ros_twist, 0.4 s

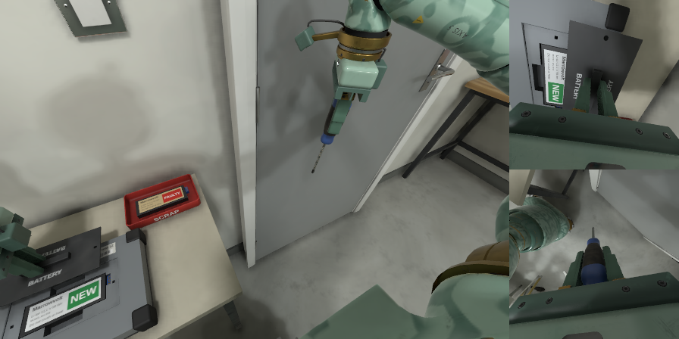R 404 -330 274, 1 0 -100, 78 -63 0, 29. L 478 281 89, 2 0 -100, 100 -2 2, 13. Base. Camera 166 -36 504, 61 -31 -73, -45 -89 0

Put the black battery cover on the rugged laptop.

right_twist: {linear: {x: 0.000, y: 0.000, z: 0.000}, angular: {x: 0.00, y: 0.00, z: 0.00}}
right_gripper: {position: 0.000}
left_twist: {linear: {x: -0.157, y: -0.035, z: -0.026}, angular: {x: 0.00, y: 0.00, z: -0.03}}
left_gripper: {position: 0.000}
cmd_vel: {linear: {x: 0.000, y: 0.000}, angular: {z: 0.000}}
